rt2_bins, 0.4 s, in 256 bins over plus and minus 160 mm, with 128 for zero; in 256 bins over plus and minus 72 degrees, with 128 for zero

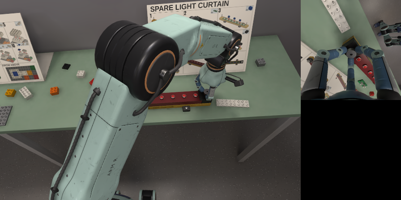R 399 -385 71, 0 0 -100, -41 91 0, 25, tips 0 -20 146, 18 10 146, -18 10 147. Base. Camera -29 -196 722, 53 5 -85, -3 -100 -7

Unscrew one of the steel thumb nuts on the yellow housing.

0 128 128 128 128 128 71 201 128 127 128 129 129 128 127 129 128 128 128 128
